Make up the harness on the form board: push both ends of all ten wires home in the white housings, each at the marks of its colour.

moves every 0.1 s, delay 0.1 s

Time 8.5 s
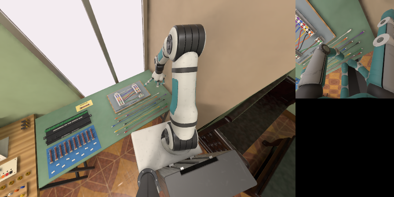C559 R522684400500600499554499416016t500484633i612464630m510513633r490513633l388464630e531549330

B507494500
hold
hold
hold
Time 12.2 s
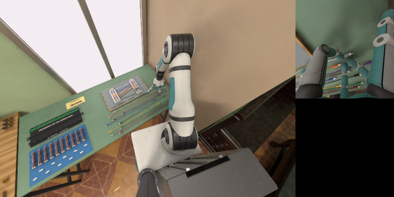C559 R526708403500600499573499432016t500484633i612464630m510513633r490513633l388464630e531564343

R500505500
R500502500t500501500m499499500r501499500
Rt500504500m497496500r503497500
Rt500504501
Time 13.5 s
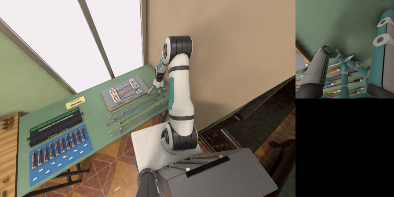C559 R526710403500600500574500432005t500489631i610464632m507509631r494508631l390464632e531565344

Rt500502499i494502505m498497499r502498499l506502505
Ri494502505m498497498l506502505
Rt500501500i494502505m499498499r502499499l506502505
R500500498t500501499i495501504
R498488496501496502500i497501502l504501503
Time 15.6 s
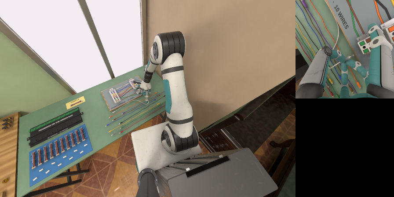C559 R489702381479593471577534554005t500490632i590471645m507509633r494508633l411471645e519562340

R500504501
hold
hold
hold
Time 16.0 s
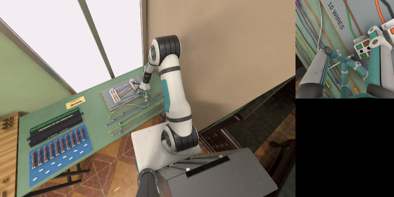C559 R489703382479593471577534554005t500490632i589471645m507509633r494508633l411471645e518563341

R498501505
R496501508
R496498506
R497495502
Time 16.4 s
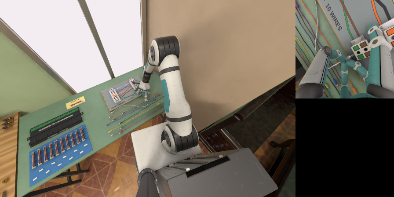C559 R488704384479593471577534554005t500490632i589471645m507509633r494508633l411471645e518565342

R498493502m497496496r505495495
R498492503m497495495r505495494
R499493503t500505497m497494495
R499493504r506495495
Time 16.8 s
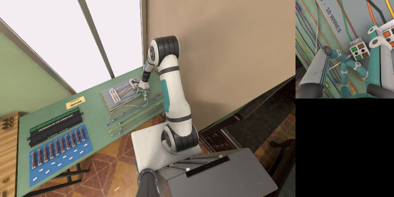C559 R486701385479593471577534554005t500489632i589471645m506510633r493507632l411471645e517564341

R499493505t500506496r506496495
R499494505t500504497m498496497r503498498
R500495504m498499499
R500496504i502500499m498501500r503498498l498499499
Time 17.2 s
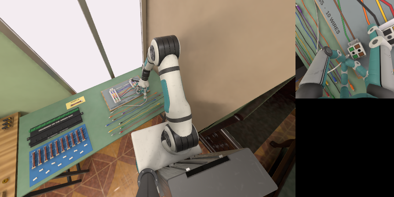C559 R486699387479593471577534554003t500490632i589471645m506506630r493507632l411471645e518563341

R500497504i504499498l496499498
R500497504
R499498504i504499498r503497498l496499498
R499498504
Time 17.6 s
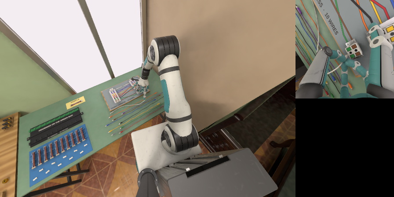C559 R485698389479593471577534554003t500490632i593470644m506506631r493508633l407470644e518564341

R499499504
R500497503501500499500
R500484501503500495500
R498471502505500492500
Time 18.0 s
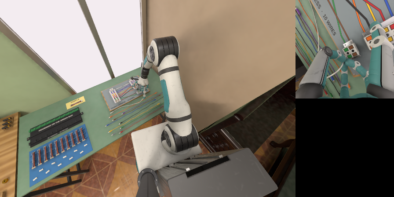C559 R485697390481594472578532554003t500491632i594470643m506506631r493508634l406470643e517562340

R486475516506500491500m498499499
R474488533506500491500t500502499
R468498543505500491500t500502498r504496496
R468500545505500492500t500503498i498500501l502501501
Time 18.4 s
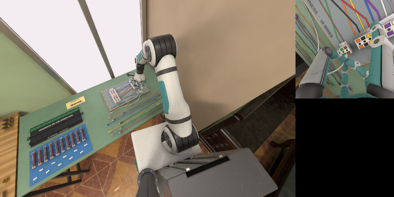C559 R477689401494598480581517556003t500491632i595470643m506506631r493508634l405470643e509566340

R469499543505499492500t500504497i497501502m497498498r505495495l503501501
R470499541505499493500t500505497i496501502r505494495l504501502
R476504533504500495500t500505496m496497497r505494494
R483508524503500496500l502500501
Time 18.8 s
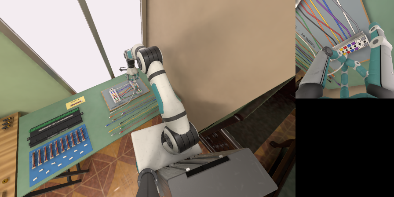C559 R464689419505599486582504558002t500491632i591470644m506506631r493508634l409470644e501584347

R492506513t500506496i498500500
R498502504502500500500l502500501
Ri499500500
hold
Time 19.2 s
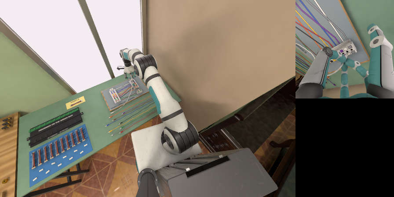C559 R460692424508599489582500557002t500492632i589471645m506506631r493508634l410470645e499589348

R501499499
R500502499
R500505498
R500506499
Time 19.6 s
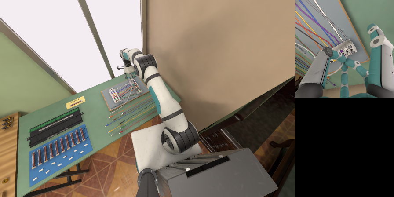C559 R460693424508599489582500557002t500492632i589471645m506506631r493508634l411471645e498590348

R501505500
R502504502
R503503504
R503503503
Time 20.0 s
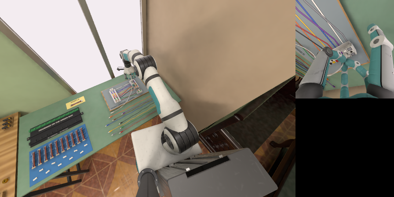C559 R460694425508599489582500558002t500492632i589471645m506506631r493508634l411471645e498592349

hold
hold
R502498499
R502495499
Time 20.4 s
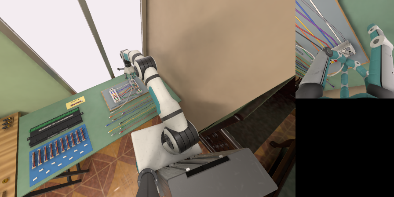C559 R460694426508599489582500558002t500492631i589471645m506507631r493508634l411471645e498592349

hold
R502496499t500504497r505494495
Rt500501499i502500500m498499499r504496497l498500499
R501497500i505499498l495499497
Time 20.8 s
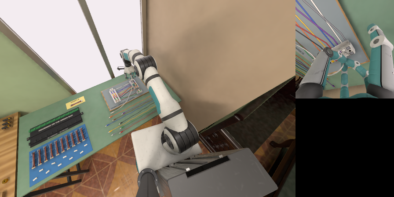C559 R460693425508599489582500558000t500493631i589471645m506506631r493507633l411471645e499591349

Ri507498497l493498496
Ri506498497l493498496
Ri505498497
R501497499l496499498
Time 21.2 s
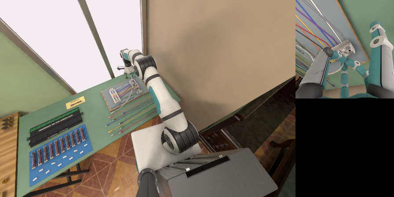C559 R460693426508599489582500558001t500493632i596469642m506505631r493507634l404469641e499591349

R500494499t500503498m497499499r504496496l498499499
Rm497498498r505495495l500500501
R501499499t500504497i498501501m496498498l502501501
R502502499i497501502m496497497
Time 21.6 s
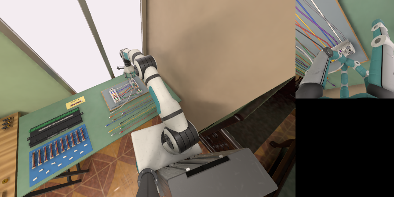C559 R460692426508599489582500558000t500493632i598468640m506505631r494507634l401468640e499591349

R503502498t500505496i496502502r506494494
Ri495502502m496497497l504501502
R503501498i496502502l506502503
Ri497501502
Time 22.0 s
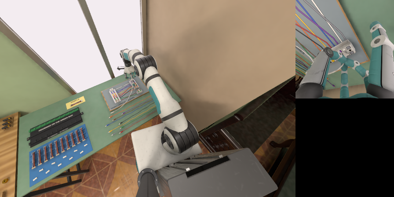C559 R461693425508599489582500558000t500494631i593470643m505504631r494506633l405469642e499591349

Ri497501502l504501502
hold
Rt500506495i499500500m495497496r506493493
R501502499t500507494i503499498m494495495r507492492l497499498
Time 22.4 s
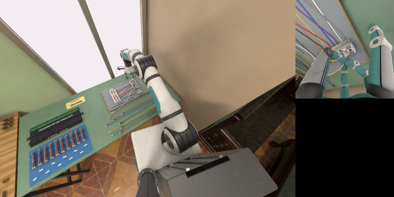C559 R461693425508599489582500558000t500494631i590471645m505504631r494506633l410471644e499590349

R500504499t500508494i506498497l494498497
R500506498i507498497m494495495r508491492l493498497
R501508498t500509493i505498497m494495494
R502509498m493494494r508491491l498499499
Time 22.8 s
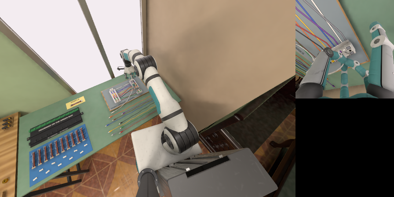C559 R460694425508599489582500558000t500494630i596469642m505504630r494506632l403469641e498591349

R502509498t500509492m493494493
Rt500510492r509490490
Rm493493493
Rt500511492i499500501m492493493l501500500
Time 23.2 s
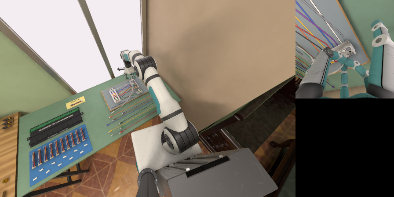C559 R460695426508599489582500558000t500494630i597468640m505504630r494506632l403468641e498592349

Rt500511491m492493492r509489489
Ri498501501m492492492r510489489l501501501
Rt500510492i500501500m493493493r509490490l499500500
R502505497t500503496i507498496m497499497r504496495l493498496
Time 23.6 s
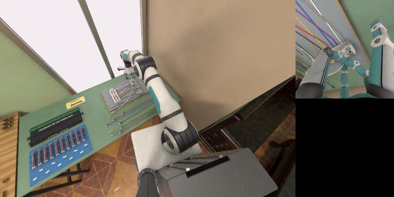C559 R460695426508599489582500558000t500494630i596469642m505504630r494506632l403468641e498592349

R502503497t500494501i514495490m502506501r499504499l488496491
R502501497t500490503i513495490m504509503r496507501l486496489
R502498498t500489505i510497492m505511505r496508503l491497492
Rt500493503m504510505r497506502l495498495
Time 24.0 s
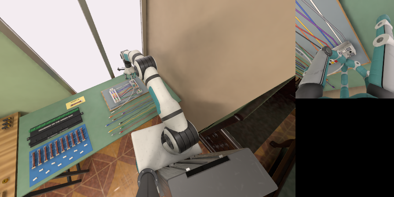C559 R461695425508599489582500558009t500487631i609464632m507509630r492510632l390465632e499591349

Rt500498501m501503502r499502501
Rt500501500
Rm500499500
R501491499501500501500
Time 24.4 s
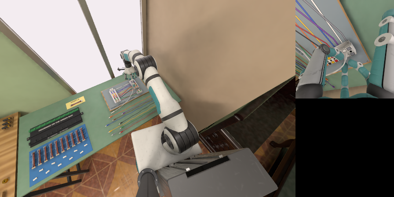C559 R461695425508599489582500558017t500484633i613464629m510514633r490513633l388463629e499591349

R501475499504500503500
R500461494506498505500
R497456484507493506500
R490465470506485505500
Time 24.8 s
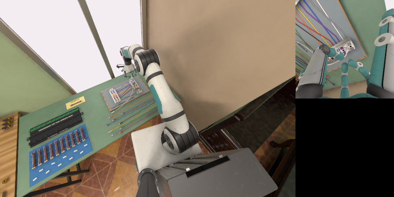C559 R460681422502600497579500561017t500484633i613464629m510514633r490513633l388463629e501574342

R482483454503475503500
R477497442500469500500
R476502438500467500500
R476502438500467500500
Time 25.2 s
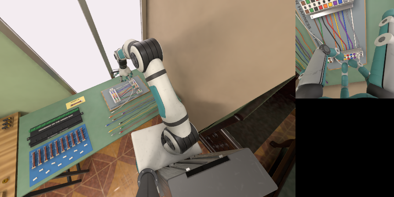C559 R450677399500600501546500589017t500484633i613464629m510514633r490513633l388463629e499559328

R477502438499467500500
R477502439499467500500
R476502439499468500500
R476503439499468500500
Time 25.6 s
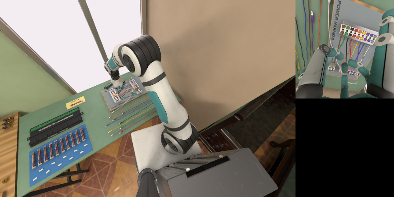C559 R440679373500600500498500600017t500484633i613464629m510514633r490513633l388463629e496552316

R477506440499468500500
R480515446499472500500
R483527456500478501500
R487534466500484501500
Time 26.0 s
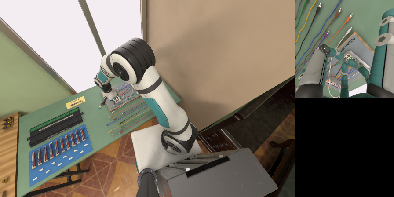C559 R430686350501600501457500590017t500484633i613464629m510514633r490513633l388463629e489551308

R492531476499489500500
R495521485499494500500
R498509493
R501501498500500501500
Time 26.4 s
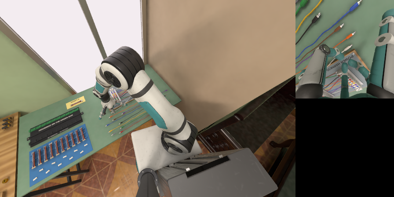C559 R428696342501600500447501585017t500484633i613464629m510514633r490513633l388463629e484556307

hold
hold
hold
R500515497506500504500
